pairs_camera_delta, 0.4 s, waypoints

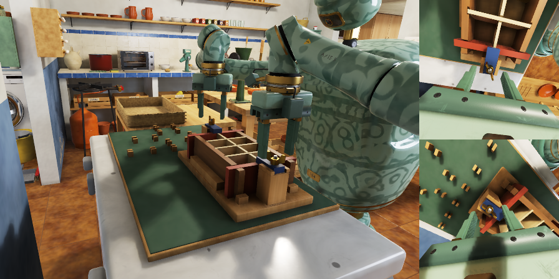R 6 -77 840, -3 95 31, 97 10 -22, 55. L 137 22 567, -3 95 31, 92 -9 37, 55. Base. Camera 347, 4 -95 -32

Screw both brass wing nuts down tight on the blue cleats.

R: position x=-13 y=-55 z=+13 rotation rx=+0.4 ry=+0.0 rz=+0.1 | L: position x=+15 y=-36 z=-42 rotation rx=+0.0 ry=-0.1 rz=+0.0 | base forward=+0 left=+0 turn_left=+0.0
